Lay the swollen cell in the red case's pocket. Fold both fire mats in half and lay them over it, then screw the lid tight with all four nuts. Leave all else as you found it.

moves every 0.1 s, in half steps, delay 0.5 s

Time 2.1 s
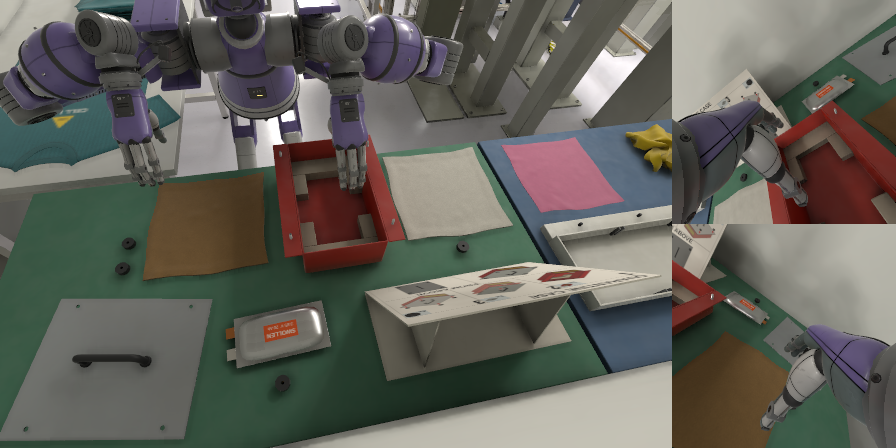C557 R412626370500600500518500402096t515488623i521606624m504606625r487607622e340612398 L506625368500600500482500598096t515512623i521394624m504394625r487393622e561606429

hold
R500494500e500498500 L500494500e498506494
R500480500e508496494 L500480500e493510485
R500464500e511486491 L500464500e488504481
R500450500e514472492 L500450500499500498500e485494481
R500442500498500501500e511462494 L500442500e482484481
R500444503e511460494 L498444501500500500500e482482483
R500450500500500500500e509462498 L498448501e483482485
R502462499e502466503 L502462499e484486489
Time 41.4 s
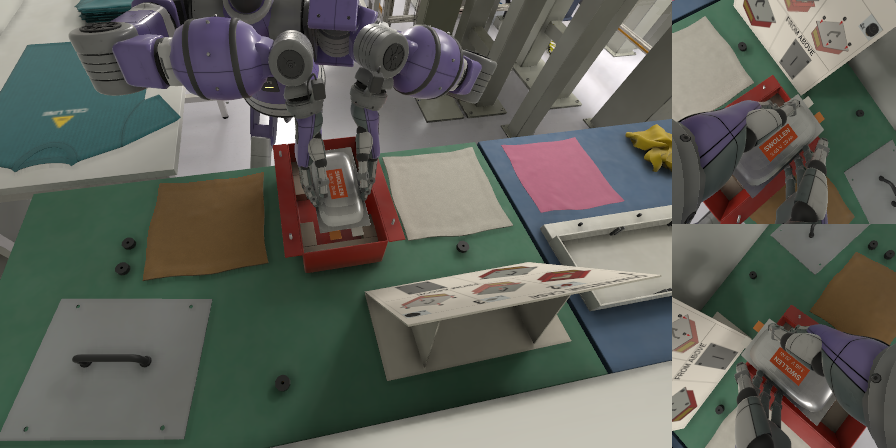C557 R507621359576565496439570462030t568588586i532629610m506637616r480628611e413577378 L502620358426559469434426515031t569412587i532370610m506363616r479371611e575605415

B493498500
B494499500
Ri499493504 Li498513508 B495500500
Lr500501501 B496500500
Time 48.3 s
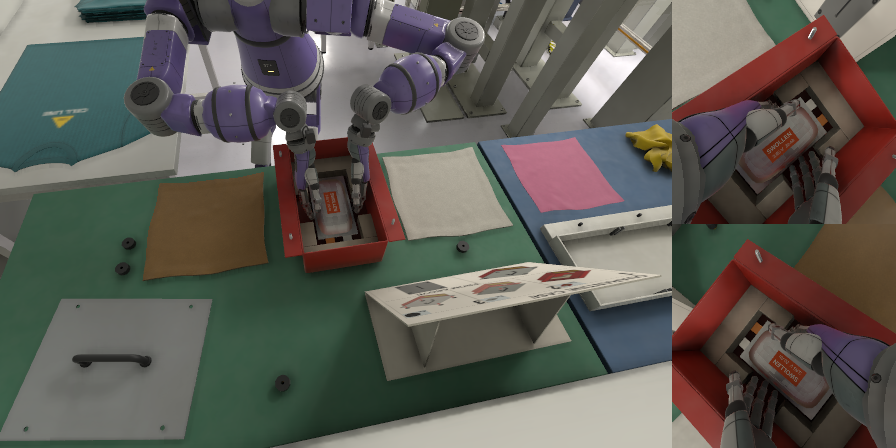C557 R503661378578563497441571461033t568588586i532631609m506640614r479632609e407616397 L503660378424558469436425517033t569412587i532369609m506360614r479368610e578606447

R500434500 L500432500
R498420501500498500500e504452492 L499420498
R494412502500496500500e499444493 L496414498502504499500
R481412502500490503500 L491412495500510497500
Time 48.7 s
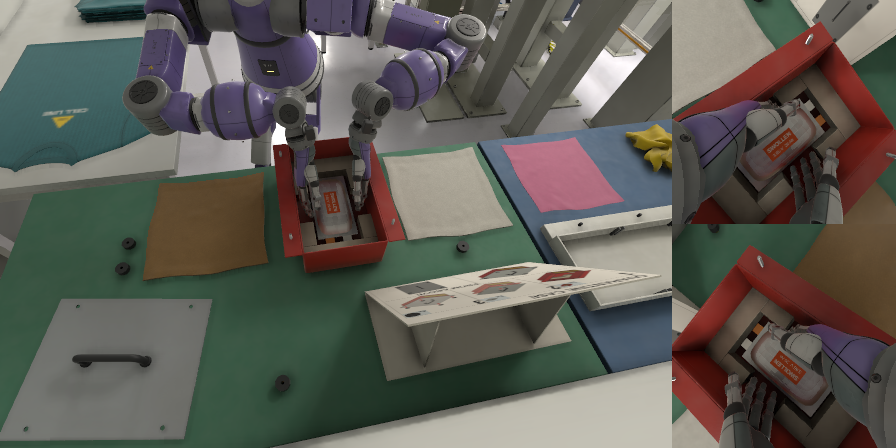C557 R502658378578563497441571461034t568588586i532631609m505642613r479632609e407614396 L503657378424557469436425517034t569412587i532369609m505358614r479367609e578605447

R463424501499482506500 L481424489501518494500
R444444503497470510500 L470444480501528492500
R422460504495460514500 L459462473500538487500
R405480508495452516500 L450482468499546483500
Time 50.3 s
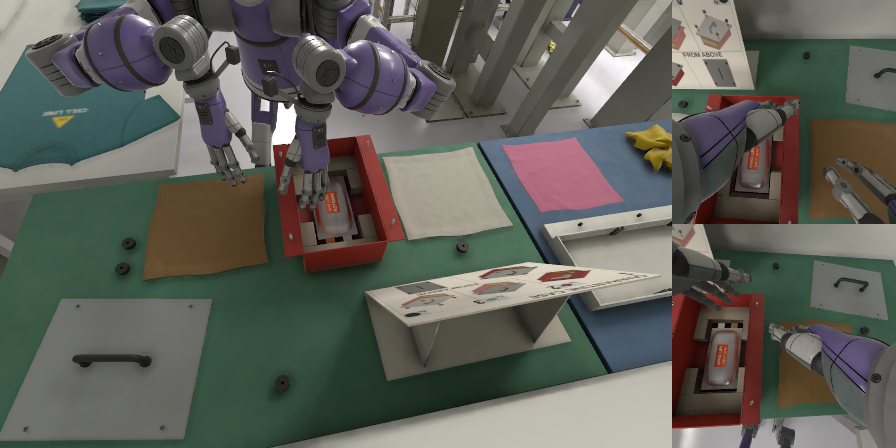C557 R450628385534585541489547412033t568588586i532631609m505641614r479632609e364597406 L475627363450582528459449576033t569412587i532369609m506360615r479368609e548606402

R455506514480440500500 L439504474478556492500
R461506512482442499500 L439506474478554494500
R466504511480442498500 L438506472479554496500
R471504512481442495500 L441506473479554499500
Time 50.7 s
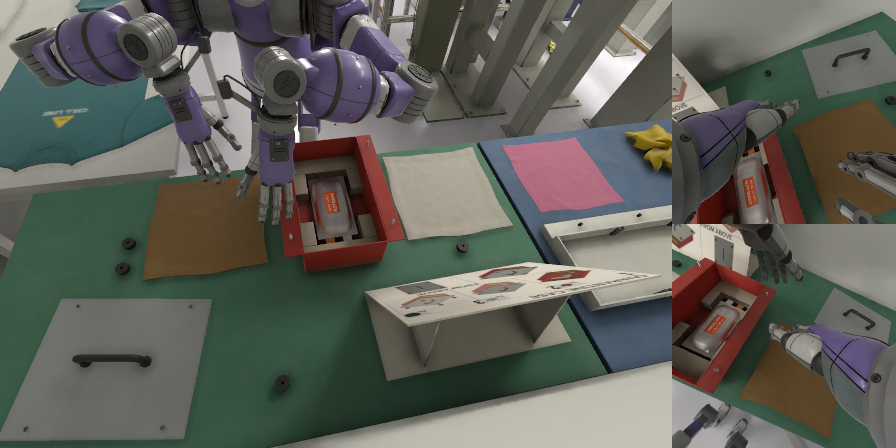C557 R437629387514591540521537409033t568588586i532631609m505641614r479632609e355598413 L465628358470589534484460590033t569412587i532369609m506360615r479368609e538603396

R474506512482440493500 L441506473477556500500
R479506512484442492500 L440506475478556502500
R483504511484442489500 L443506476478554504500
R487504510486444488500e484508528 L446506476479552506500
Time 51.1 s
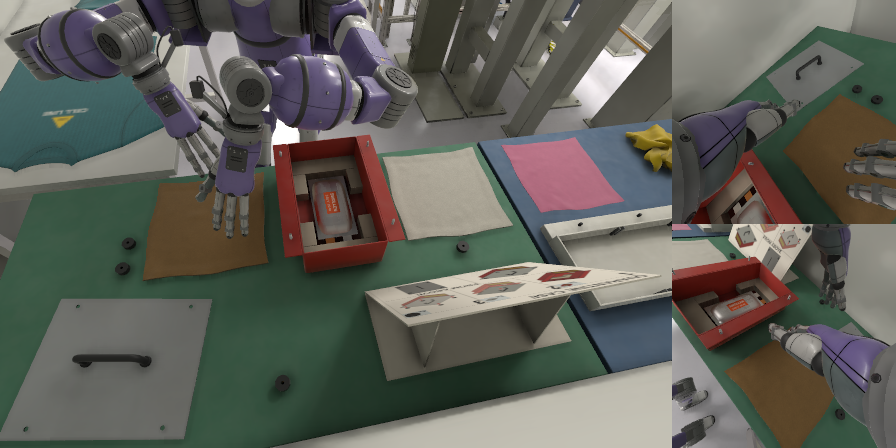C557 R426630390498596529557525422033t568588586i532631609m505641614r479632609e346601422 L452630352490595529520473594033t569412587i532369609m506360615r479368609e527602391

R489506509487448487500 L452506477481548505500
R491506507490456490500 L457504480484542505500
R494504505493464491500 L465506484486534505500
R497502502495476494500 L476502488491524505500
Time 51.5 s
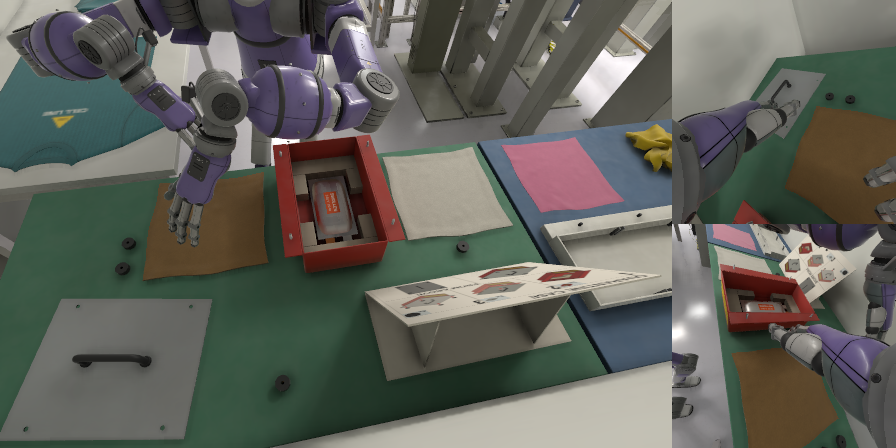C557 R421632392494599514586512450033t568588586i532631609m505641614r479632609e341604430 L440631346500599517556486582033t569412587i532369609m506360615r479368609e518603388

R498502504498484497500 L485500491495514504500
L495500496497506502500
R500500500
hold
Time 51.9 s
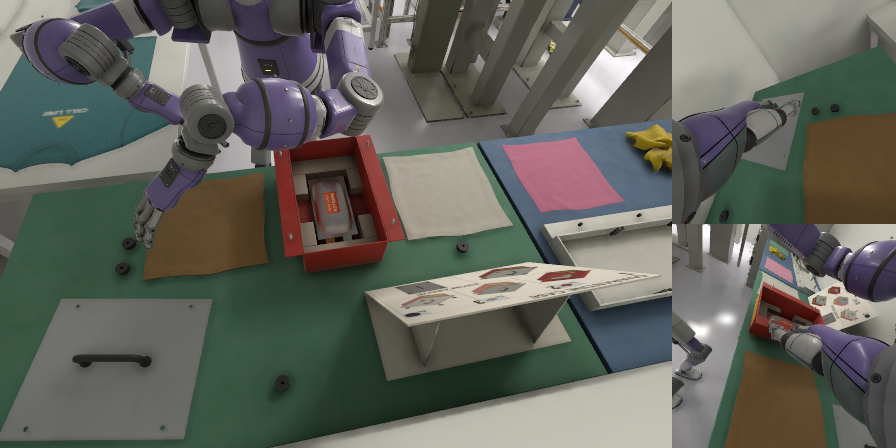C557 R418633394500600502599500488033t568588586i532631609m505641614r479632609e338607435 L428632340500600502583499556033t569412587i532369609m506360615r479368609e510605387

hold
Lt500501501
Lt506514509i498504504m499502502r500500501
Lt500545527i494512509m499512506r502505504
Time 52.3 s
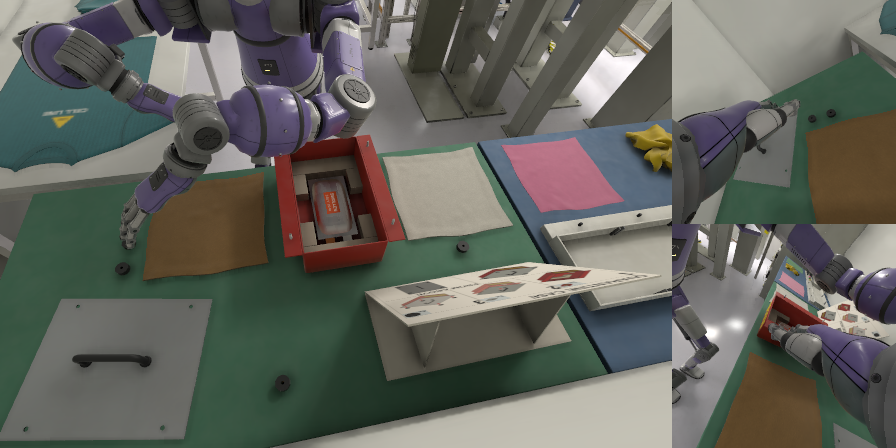C557 R418633394502600500600498498033t568588586i532631609m505641614r479632609e338608435 L426632338498600499588502548033t569412587i532369609m506360615r479368609e508606387

Lt474574536i491520513m498520509r505514509
Lt449579525i492516509m499527507r507519510
Lt450555508i495513506m499518504r506516507
Lt471528498i498507503m500512501r504511504
Lt490511497
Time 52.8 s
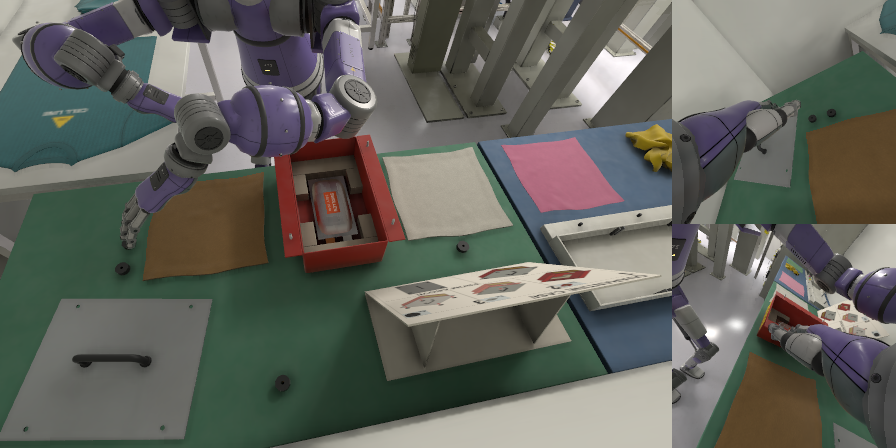C557 R418633394502600500600498497033t568588586i532631609m505641614r479632609e338608435 L426632338498600498588503548040t572421593i530372611m506362616r479368610e509606387

Lt495504499
Lr500501500
Rt503494504i498498502m500498501
Rt505469520i495491507m500491505r501497502
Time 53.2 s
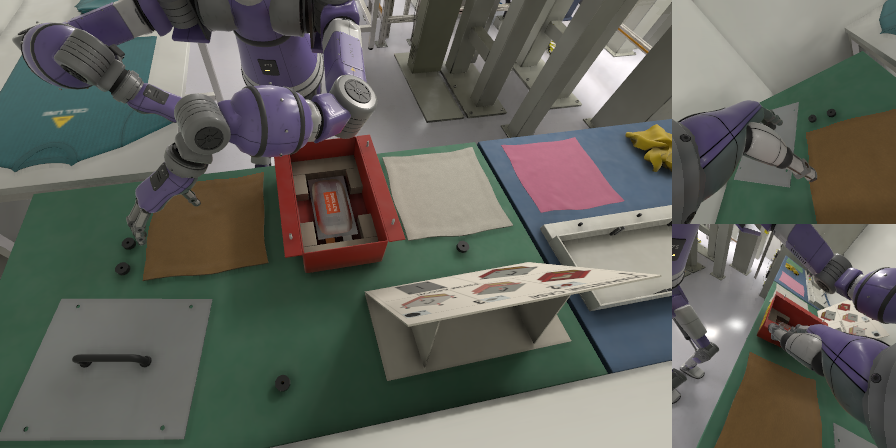C557 R418633394502600500600498497033t568588586i532631609m505641614r479632609e338608435 L426632338498600498588503548096t523506625i521392623m504390625r487389621e509606387

Rt488436535i492485511m499482509r504489507
Rt451415531i492484510m499473509r506484509
Rt449433516i494483509m499479506r506483509
Rt462463501m500486502r504485505
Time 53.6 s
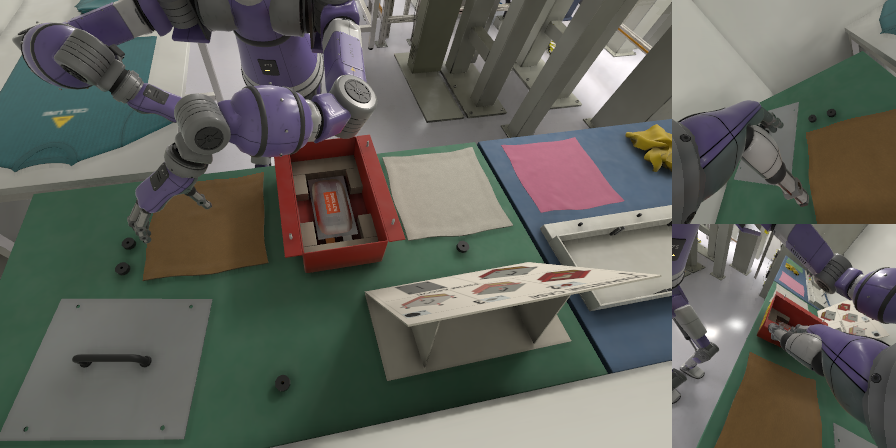C557 R418633394502600500600498497033t568588586i532631609m505641614r479632609e338608435 L426632338498600498588503548096t516513623i521394624m504394625r488393622e509606387

Rt485485497r502491503
Rt493495498m500497500
Rt496501500i500495501m500497500r500497500 Lt500498500i500501500m500503500r500502500
R500508500t498508501i500489501m500492500r500492500 L499508498t500493501i500507501m500508500r500507500
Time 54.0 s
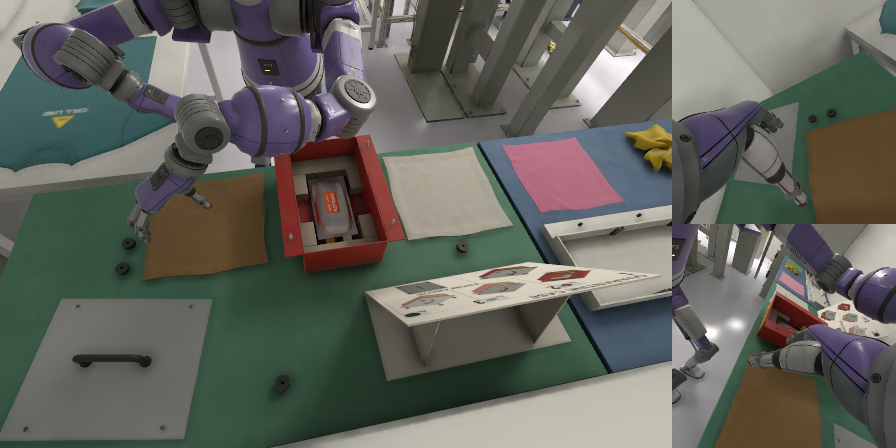C557 R418633394502600500600498498078t555526623i524617619m504621623r483622616e338608435 L426632338498600498588503548096t515513623i521394624m504394625r488393622e509606387

R500520500t499513501i500485501m500488500r500488500 L499522498t500488501i500512501m500513500r500512500
R500542500t500513500i500494500m500488500r500488500 L499544498t500489501i500513500m500513500r500511500
R498560501t500505500i500495500m500495500r500495500 L499560498502500499500i500505500m500506500r500505500
R498580501499500498500t500503500i500498500m500495500r500495500 L499580498t500497500r500505500
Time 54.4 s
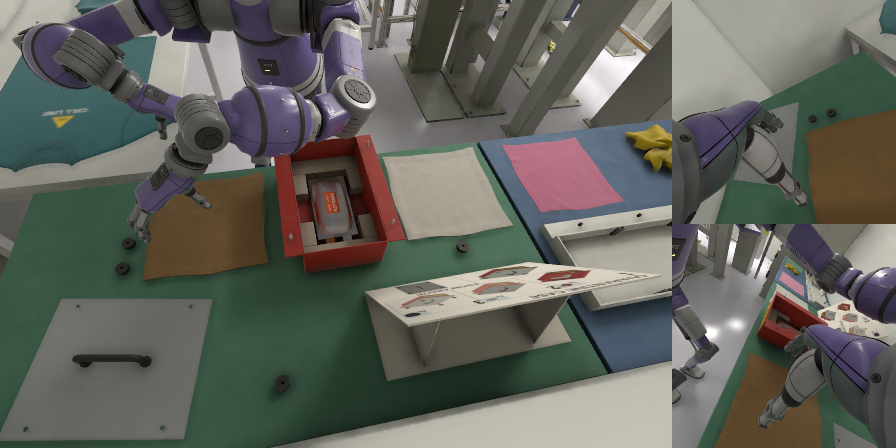C557 R418633394502600500600498497096t517488623i521606624m504607625r487607622e338608435 L426632338498600498588503548096t515513623i521394624m504394625r488393622e509606387

R498592501t500506500i500497500m500498500 L499594498t500485500i500507500m500504500
R500588500t500502500i500499500m500499500r500499500 L500592500t500498500i500501500m500501500
R500576500m500498500r500499500e500522510 L500578500t500501500i500501500m500501500
R500556500e501512504 L500558500
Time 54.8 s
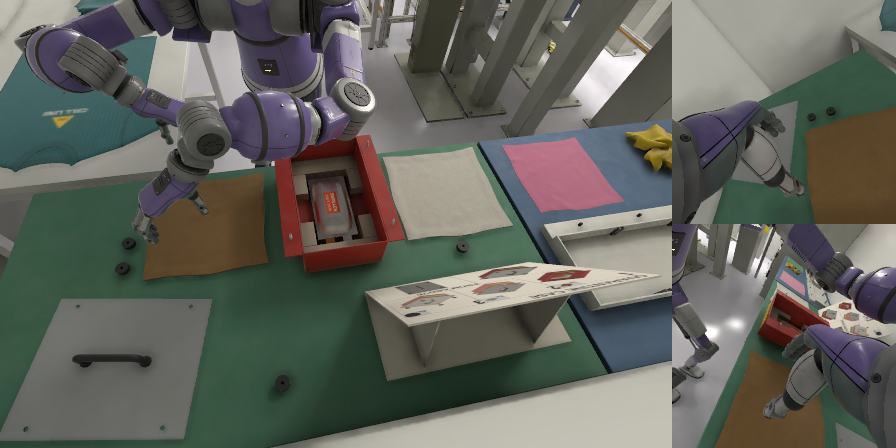C557 R418637394502600500600498498077t515501624i521591626m504595625r487595622e338609436 L426637338498600498588503548079t515501624i521407625m504407625r488405622e509609388

R500538500m500499500 L500540500
R500520500 L500518500
hold
hold
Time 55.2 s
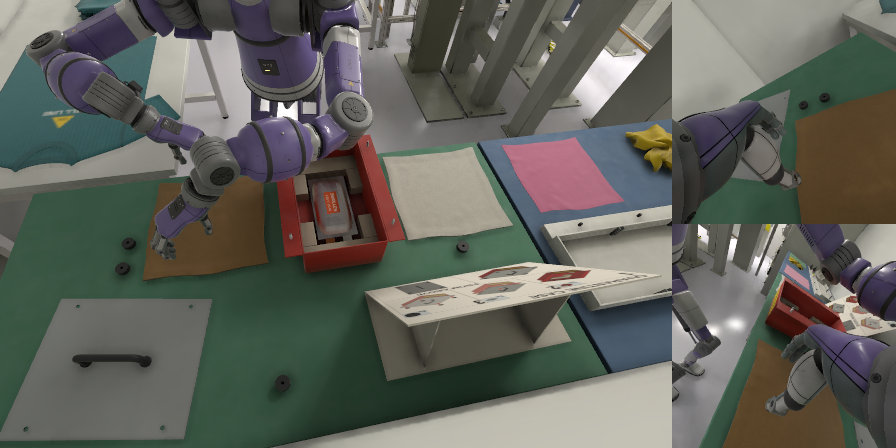C557 R418655394503600500600497498069t515506624i521589625m504591625r487590622e338616440 L425655338498600499588502548064t515491625i521412625m504411625r488410622e509618390

L500500500
hold
hold
R500508500 L500508500
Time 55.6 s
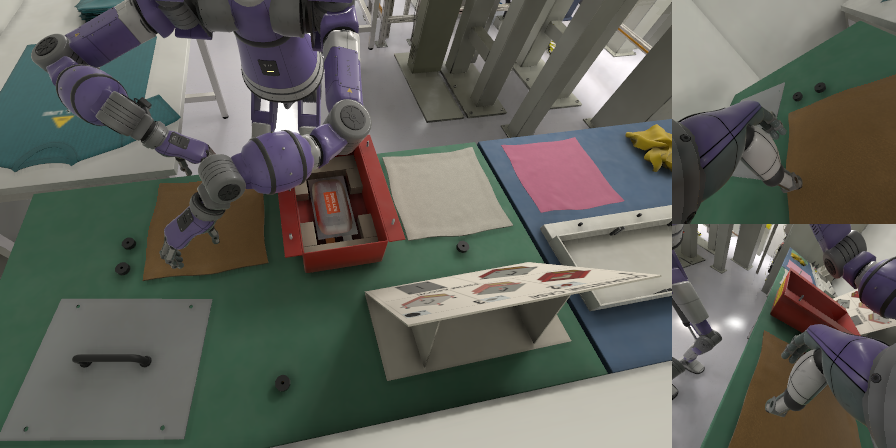C557 R418664394503600500600497498069t515505624i521589625m504589625r487590622e338618441 L425664338498600499588502548070t515495625i521411625m504411625r488410622e509623391

R498516501 L498518501500502500500
R498532504 L497532502
R498542504500502503500 L495540504
R498544504 L495544504500502500500e496514505
R500540503 L497542502
R500534503 L498534501
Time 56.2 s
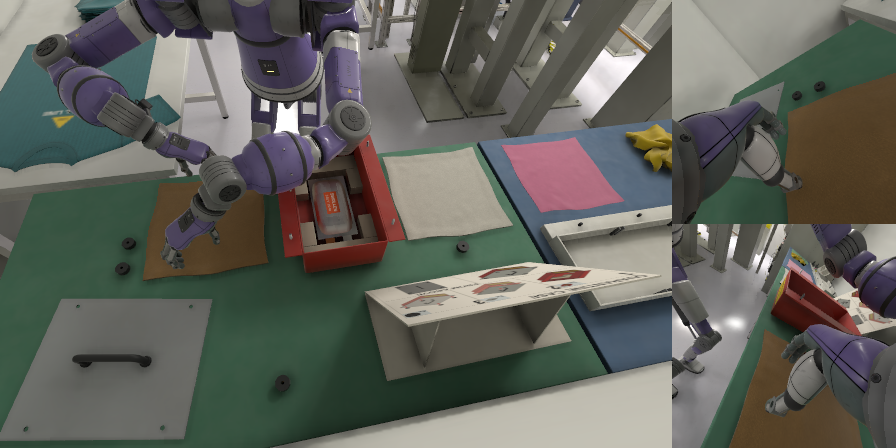C557 R418666394503600500600497498069t515505624i521589625m504589625r487590622e338619441 L425666338498600499588502547070t515495625i521411625m504411625r488410622e508624391

R501526502 L498526501
R500516500 L500516500
R499510498 L500510500
hold
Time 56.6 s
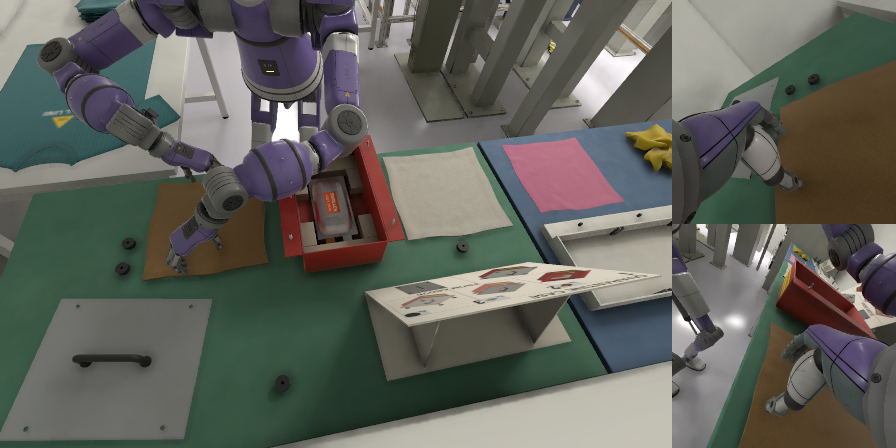C557 R417673395501600500600499497069t515505624i521589625m504589625r487590622e338621442 L425673339498600499589502546070t515495625i521411625m504411625r488410622e508626392

hold
Rt500503500i500498500m500497500r500497500 Lt500498500i500503500m500503501r500503500
Rt500506500i500495500m500495500r500495500 Lt500495500i500505500m500505501r500505500
Rr500495500
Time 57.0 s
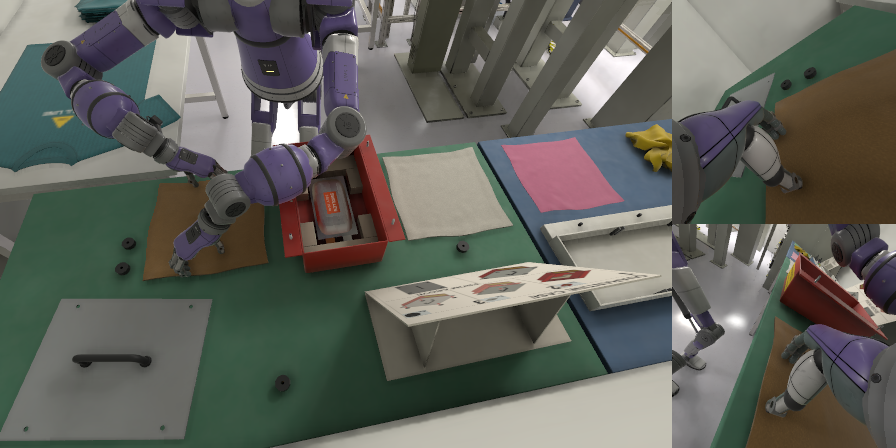C557 R418678395501600500600499497069t515505624i521589625m504589625r487590622e339623442 L424677339498600499589502546070t515496624i521411625m504411625r488410622e507628393

Ri500495500m500495500r500495500 L501508502i500505500m500505500r500505500
Rt500501500i500495500m500495500r500495500 Lt500495500i500505500r500505500
Ri500495500m500495500r500495500 Li500505500r500505500
R498504501i500495500m500495500r500495500 Lt500499500i500505500m500505500r500505500
Ri500495500m500495500r500495500 Li500505500r500505500
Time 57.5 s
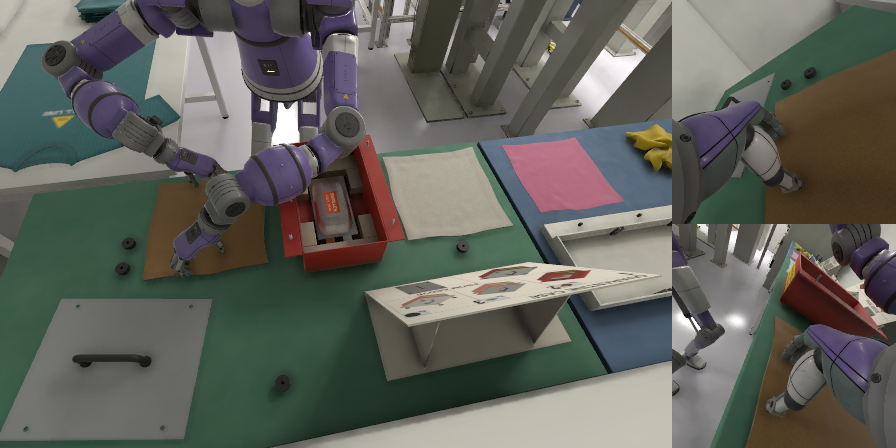C557 R417678395501600499600499497067t515505624i521587625m504587625r487586622e339623442 L424677339498600499589502546068t515495624i521414625m504412626r488413622e507628393

R497506500i500495500m500495500r500495500 Li500505500m500505500r500505500
Ri500495500m500495500r500495500 Li500505500m500505500r500505500
Ri500495500m500495500r500495500 Li500505500m500505500r500505500
Ri500495500m500495500r500495500 Li500505500m500505500r500505500
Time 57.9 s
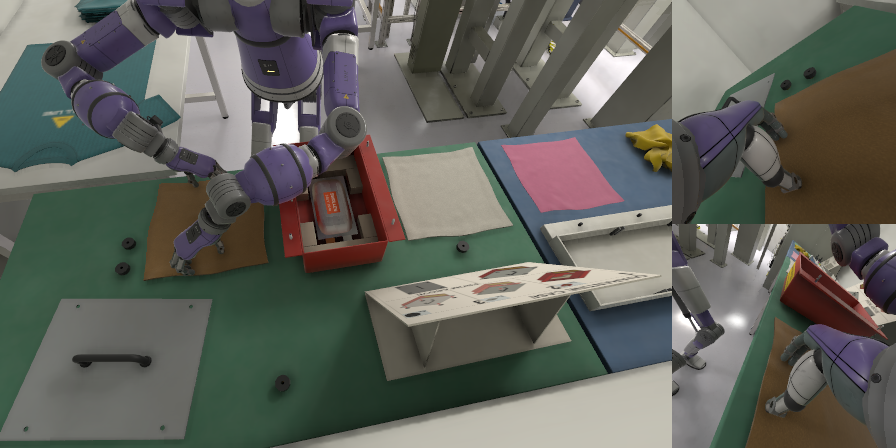C557 R418678395501600499600499497064t515504624i521583625m504583625r487579622e339623442 L424678339498600499589502546064t515495624i521419625m504413626r488420622e507628393

Ri500495500m500494500r500495500 Li500506499m500505499r500505500
Ri500495500r500495500 Li500506499m500506499r500505500
Ri500494499m500494499r500495500 Li500505500r500505500
Rm500494499r500495500 L502508499m500505500r500505500
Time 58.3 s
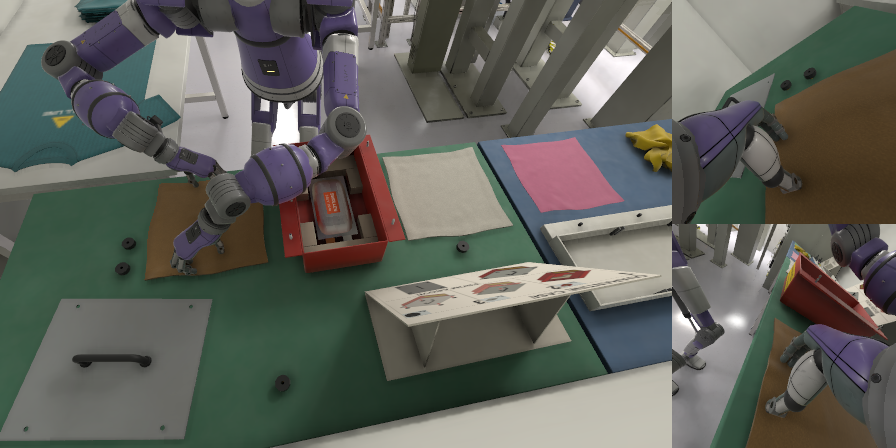C557 R418678395501600499600499497061t515504624i521580626m504580626r487573622e339623442 L424677339498600499589503546062t514496624i521423626m504415626r488426622e507628393

R497504500i500494500m500494500r500495500 Li500504500m500505500r500505500
Rm500495500r500495500 Li500505500m500505500r500505500
R497506500i500495500m500494500r500495500 Li500506500m500505500r500505500
Ri500493499m500494499r500495500 Li500506500m500505500r500505500
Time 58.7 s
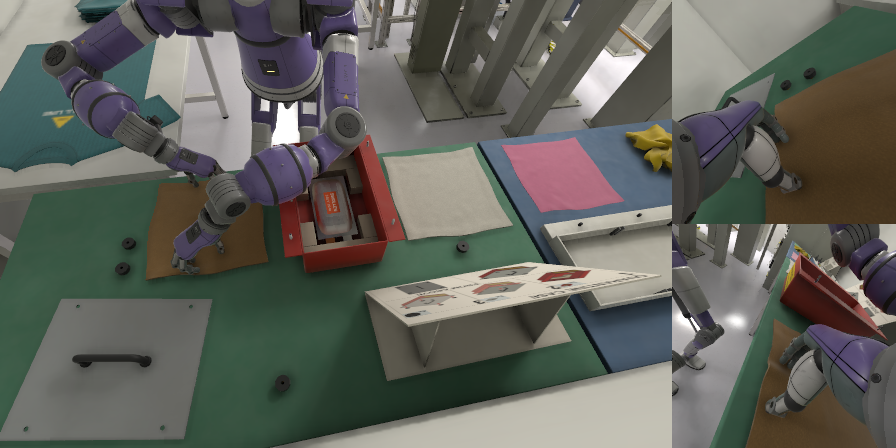C557 R418677395502600499600498497058t515504624i521577626m504578626r487567622e339623442 L424678339498600499589502546057t514495624i521429625m504418625r488432622e507628393

Rm500494499r500495500 Li500507499m500505500r500505500
Ri500494500m500494500r500494500 Li500508499m500506500r500505500
Ri500495500m500495500r500494500 Li500508499r500505500
Ri500494500m500494500r500494500 Li500507499m500506499r500506500
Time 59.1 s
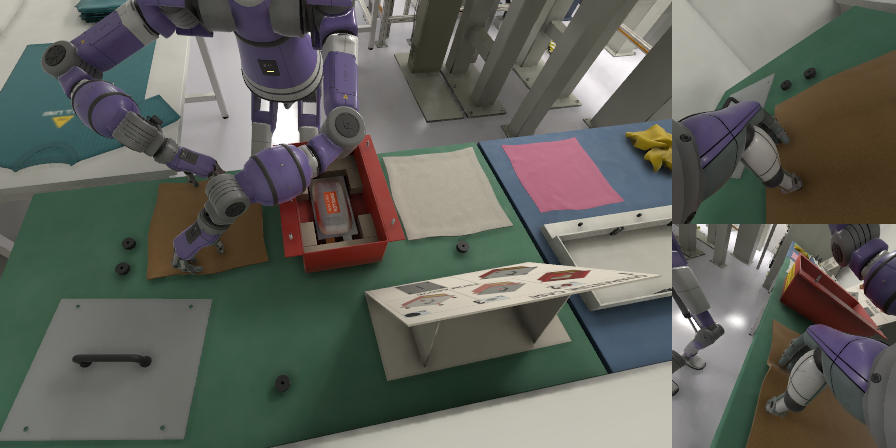C557 R418677395502600499600498497054t515504624i521574626m504573626r487560622e339623442 L424678339498600499589502546055t515496624i521432626m504421625r488439622e506628393

Ri500492499m500493499r500495500 Li500507499m500506499r500506500
Ri500497499m500493499 Li500507499m500506499r500505500
Rm500494499 Li500506500m500505500
Rm500494499 Li500507499m500505500
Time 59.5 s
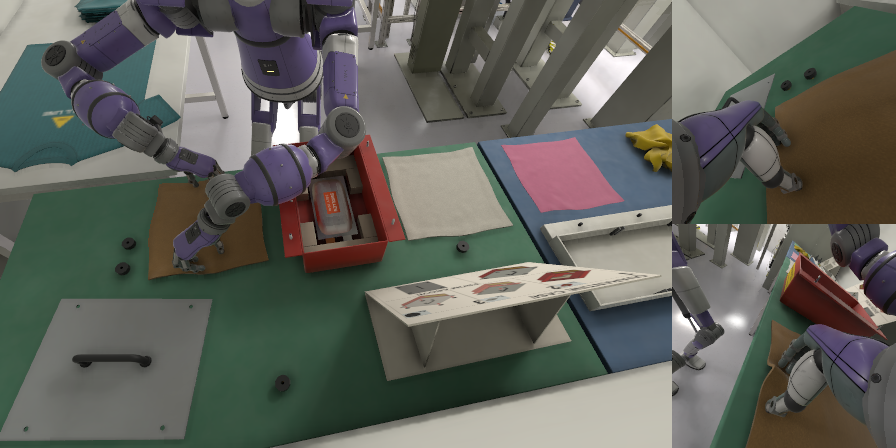C557 R418677395502600499600498497049t515504624i521570626m504567626r487553622e339623442 L424677339498600499589503546051t515497624i521437626m504424626r488445622e507628393

Rm500494500 Li500502499m500505500
Ri500499500 Lm500506500
Rt500515500i500494499m500496498r500510500 Lm500506499
Rt501534496i500485496m501492496 Lt501488500i500506498m500503498r500492500
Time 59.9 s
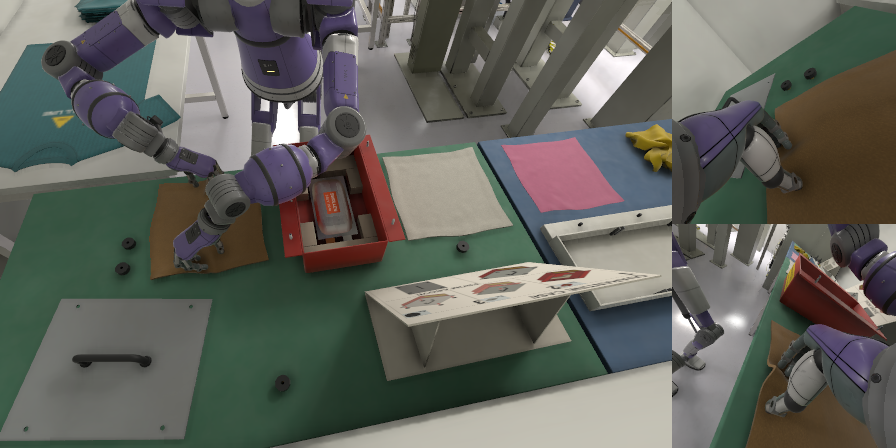C557 R418677395502600499600498497046t515504624i521569626m504561626r487548622e339623442 L424677339498600499589503546046t515496624i521442626m504429625r488452622e507628393

R497506500t503548488i499476491m501486493r500506500 Lt502469496i499516494m500509496
Rt505549483i499477490m501485493r500498500 Lt503453489i498524489m501513495r500495500
Rt504532486i499483494m501487496r500493500 Lt504450485i498523489m501515496r500501500
Ri499483494 L499504498t503465486i498517492m500512497r500506500
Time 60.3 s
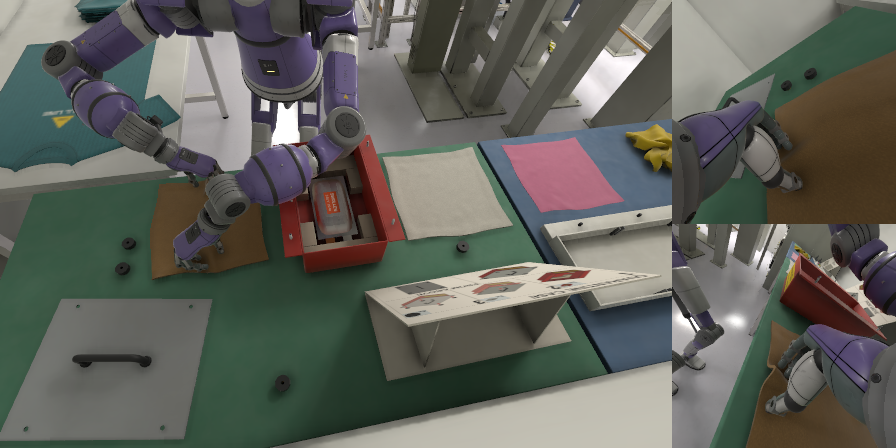C557 R418677395502600499600498497042t515506624i521567626m504559626r487550622e339623442 L424677339498600498589503546044t515496624i521443626m504432626r488453622e507628393

Rt504532485i498481492m502487496r500494499 Lt503465485i498519490m500509498r500507500
Rt505535483i499479491m503487496 Lt504463483m500508499
Rt505536482i500478490m503488495 Lt504461482m500507499
R496506498t505539481i499477489m502488494 Lt505460481m500506499
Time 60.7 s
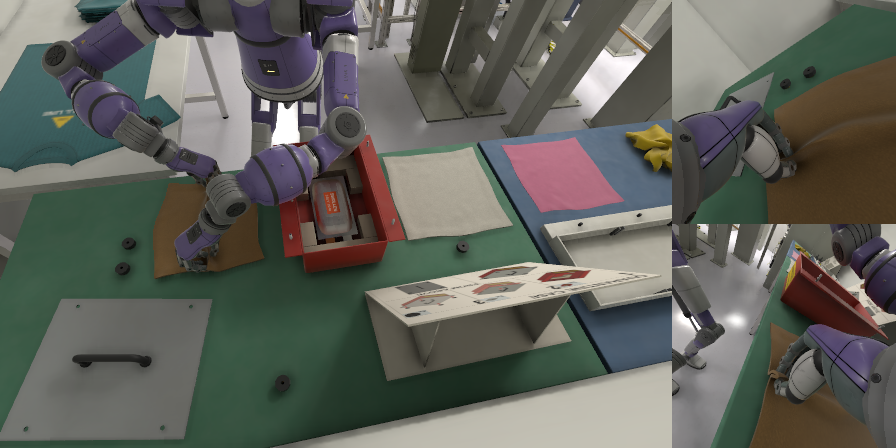C557 R418678395501600499600499497002t516533622i522552622m504549622r487553622e339623442 L425678339498600499589502546007t516473623i520458621m505445621r488446622e507628393

Rt505540480i499476488 Lt505459481m501505499
Lt505458480i497520488m501505499
R496502498t505542479i497476487 L500500500
R496496498 L500494500t505458479m500506497
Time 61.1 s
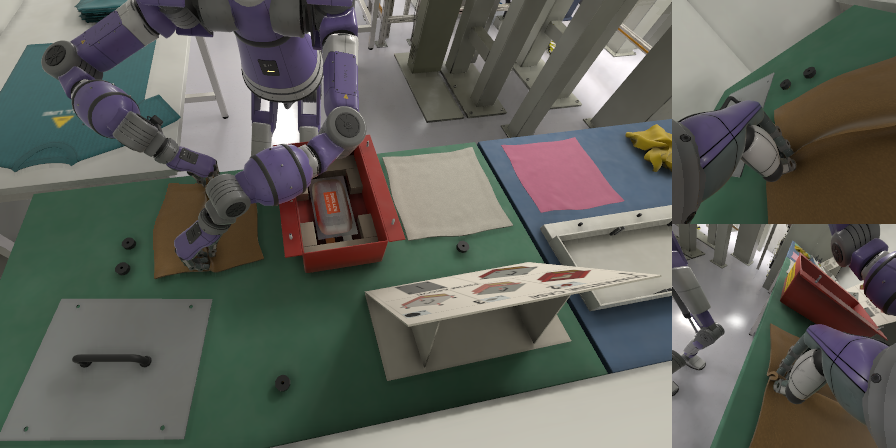C557 R418677395502600499600498497002t515531623i520549623m504546624r487547621e339623442 L424678339498600499589502546001t516473623i520458622m504455620r488453622e507628393

R496486498502502499500 L500482497m500506497
R496472498t505543478i497476487m501488493 L500468497t505457479
R497452500 L500450500m500506497
R498436501t505544478i497476486 L500436500m501506497
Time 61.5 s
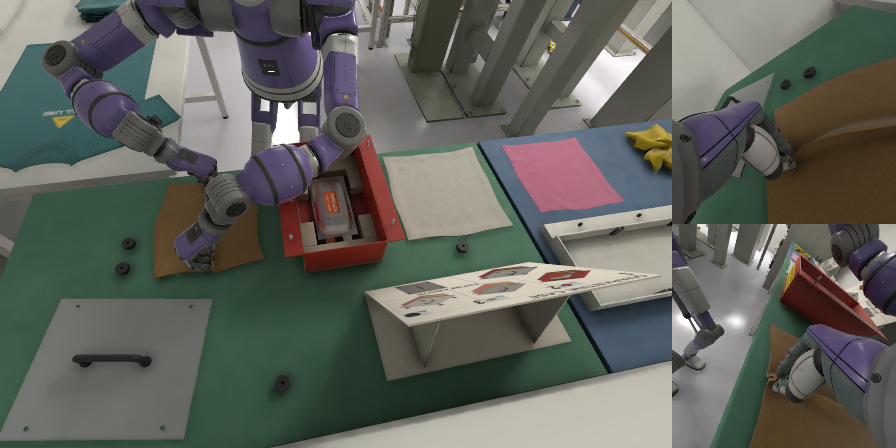C557 R418677395502600499600498497002t515530623i520547624m504545624r487547621e339623442 L424678339498600499589502546000t516472624i521457623m505458621r488453622e507628393

R500424500t506545477i497476486 L500422500t505457478
R500414500 L500410500
R504404499 L504404499
R510400500e503464475 L512400499e509446485
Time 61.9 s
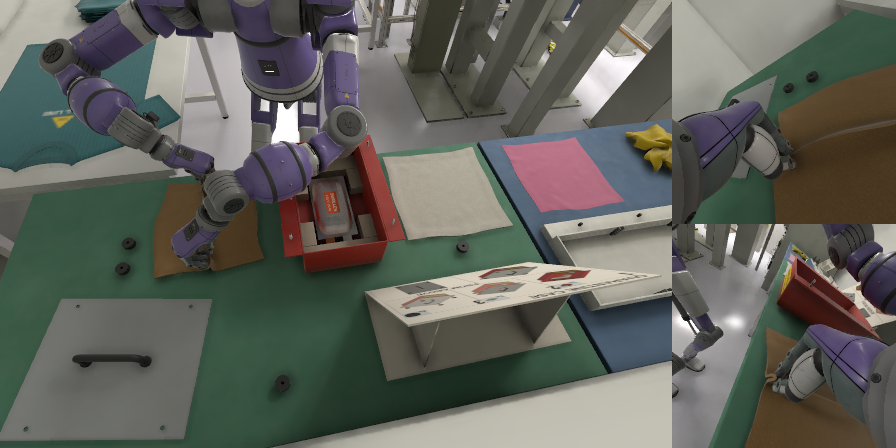C557 R417671395502600500600498496001t515529624i521546624m504545624r487547621e338621443 L424671339498600499589502546000t516471624i521457623m505459621r488453622e508626392

R523404500 L523404500e517448489
R533412500 L537410502502498499500e526454495
R548418500503498500500 L552418502e537460499
R561422501 L564420501500498500500
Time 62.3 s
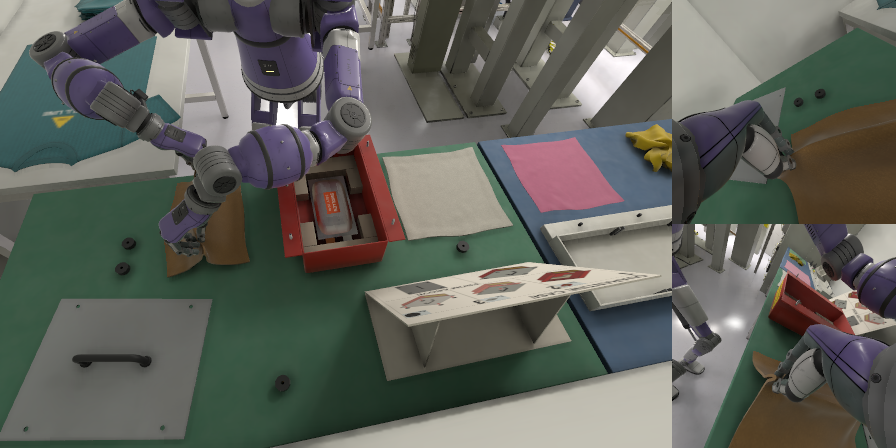C557 R417656395502600500600498496001t515530624i521547625m504545625r487547621e337617442 L424656339498600499589502546000t516471624i521457623m505459621r488453622e508621390

R570426502500498500500 L574426501500498500500
R572430502500496500500 L578430503
R575436502 L579436504502498499500
R578440503500498500500 L582442505503496500500
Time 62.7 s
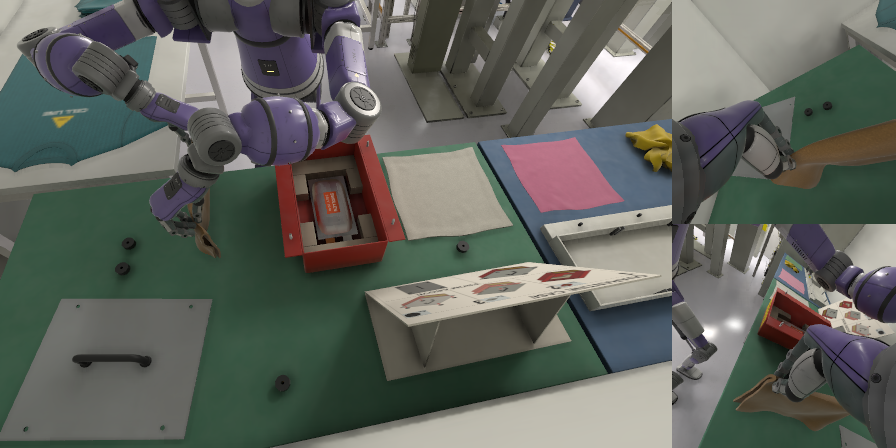C557 R422637395502600500600498496001t516530624i521547625m504545625r487547621e339610435 L430636339498600499588502547000t516471624i521457623m505459621r488453622e512610388

R581452506 L585450508
R583464509 L584464511
R584478511499498498500e565470457 L584478511e562490528
R585488512 L587488511e562494531
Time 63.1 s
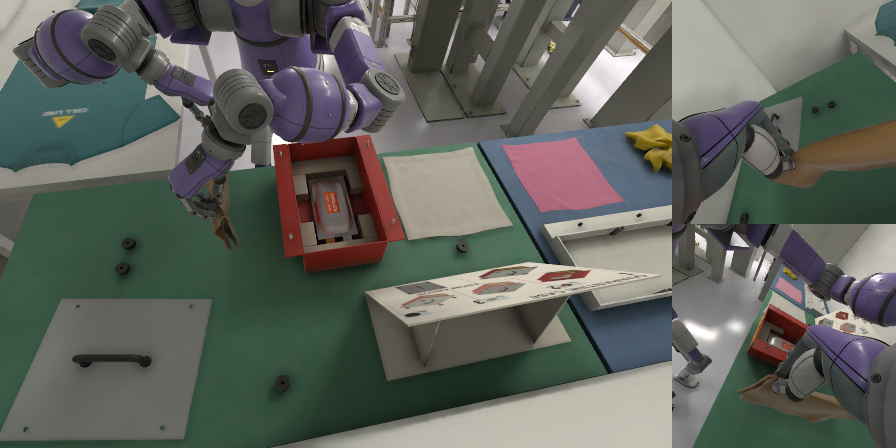C557 R439620395502600501600498499001t516530624i521547625m504545625r487547621e352603417 L448620340498600499587502549000t516471624i521457623m505459621r488453622e525602390

R582496515 L584494513
R579498514 L579498514
R568498513 L568500513
R556500510 L556500510
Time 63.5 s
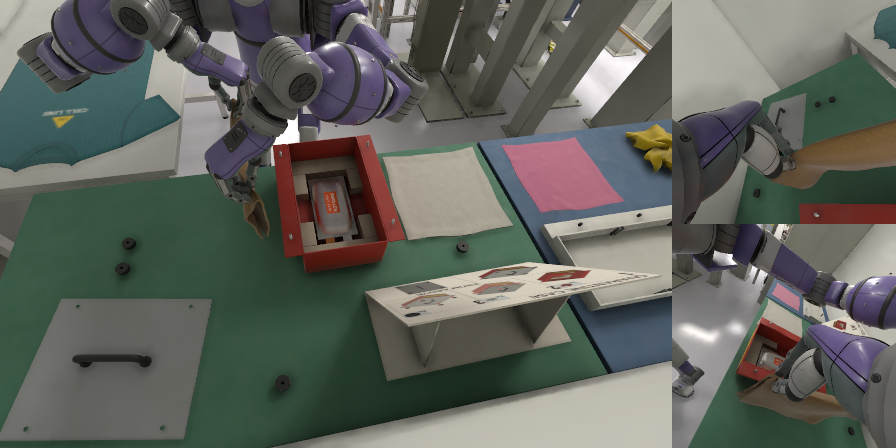C557 R454612397502600501600498499001t516530624i521547625m504545625r487547621e362598408 L463612341498600499587502550000t516471624i521457623m505459621r488453622e533600393

R539500508 L539500508
R525500503 L526500505
R511500501
L503500500
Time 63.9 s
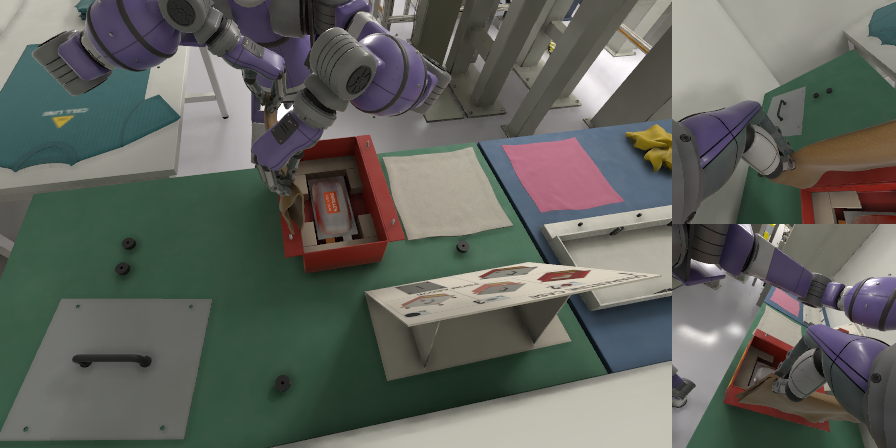C557 R472611400502600500600498500001t516530624i521547625m504545624r487547621e379593399 L482611344498600499587502550000t516471624i521457623m505459621r488453622e548601401

hold
hold
hold
hold
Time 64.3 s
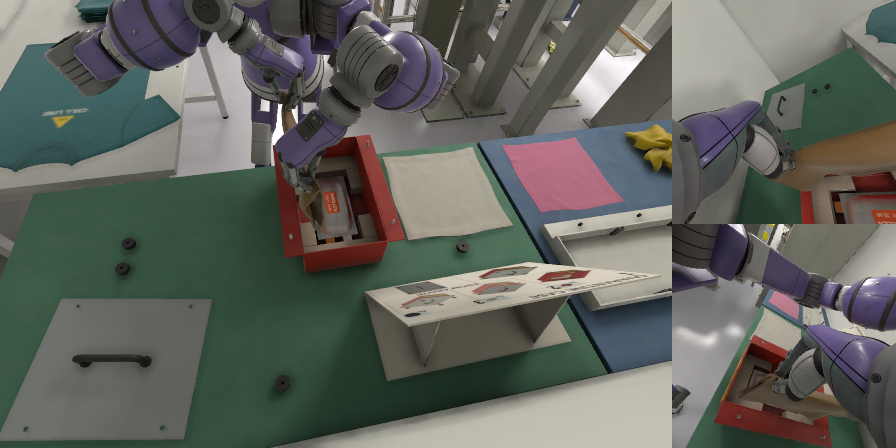C557 R478611401502600500600498500001t516530624i521548625m504545625r487547621e385592397 L488611345498600499587502550000t516471624i521457623m505459621r488453622e551601404

hold
hold
hold
hold
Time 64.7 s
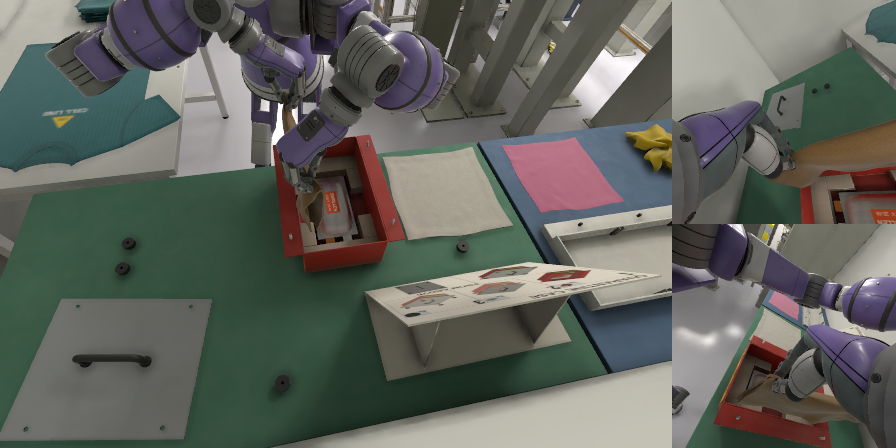C557 R478611401502600500600498500001t516530624i521548625m504545625r487547621e385592397 L488611345498600500587502550000t516471624i521457623m505459621r488453622e551601404

hold
hold
hold
hold
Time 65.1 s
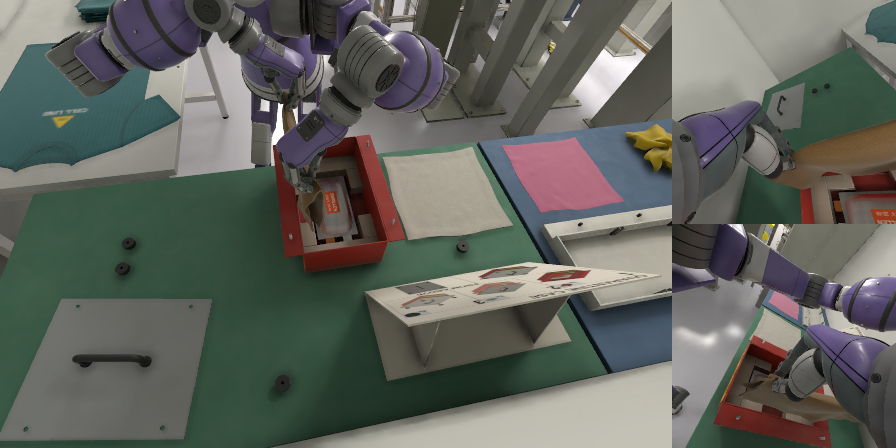C557 R478611401502600500600498500001t516530624i521548625m504545625r487547621e385592397 L488611345498600500587502550000t516471624i521457623m505459621r488453622e551601404

hold
hold
hold
hold
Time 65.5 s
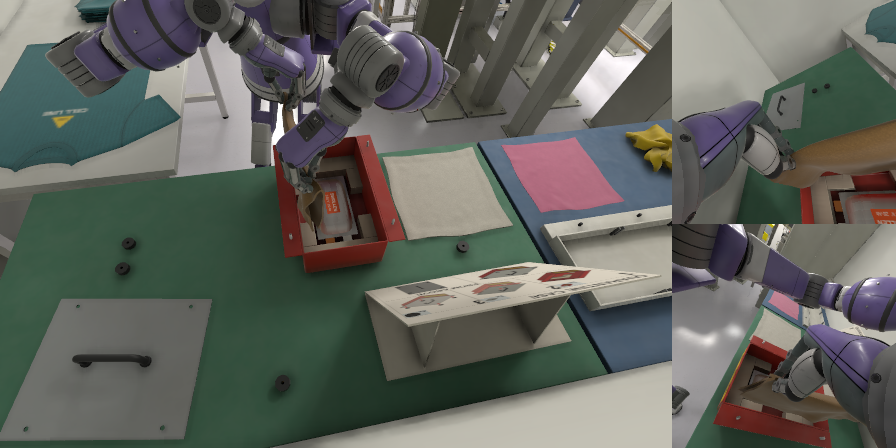C557 R478611401502600500600498500001t516530624i521548625m504545624r487547621e385592397 L488611345498600500587502550000t516471624i521457623m505459621r488453622e551601404

hold
hold
hold
hold
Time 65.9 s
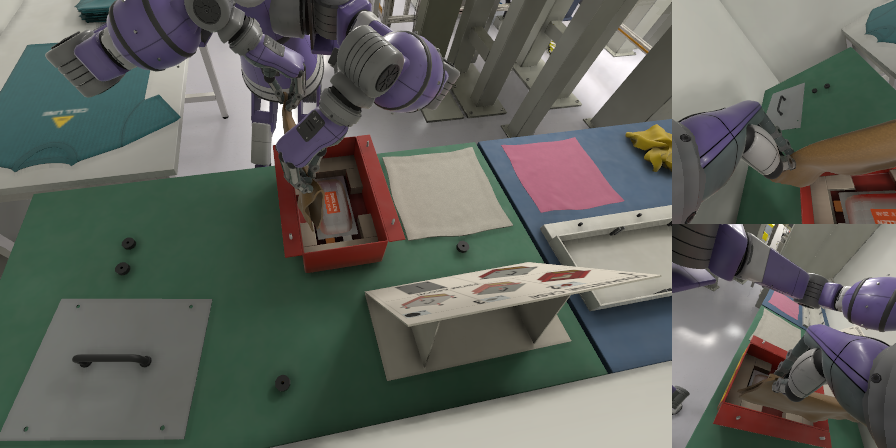C557 R478611401502600500600498500001t516531624i521548625m504545624r487547621e385592397 L488611345498600500587502550000t516471624i521457623m505459621r488453622e551601404

hold
hold
hold
hold
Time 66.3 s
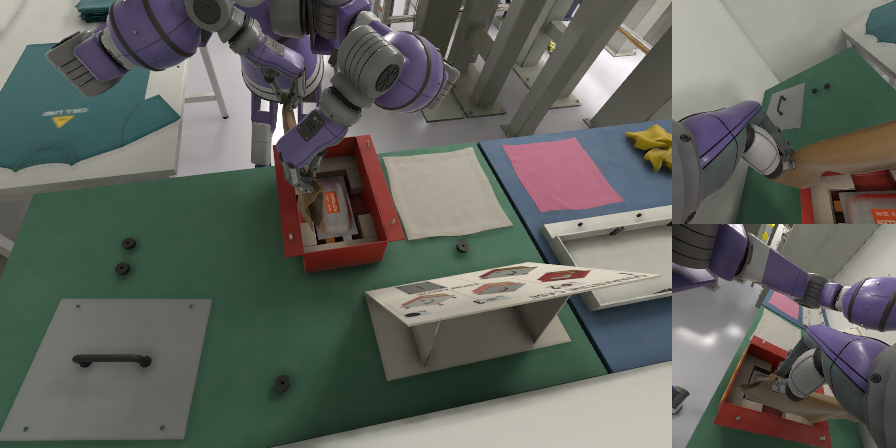C557 R478611401502600500600498500001t516531624i521548625m504545624r487547621e385592397 L488611345498600500587502550000t516471624i521457623m505459621r488453622e551601404

hold
hold
hold
hold
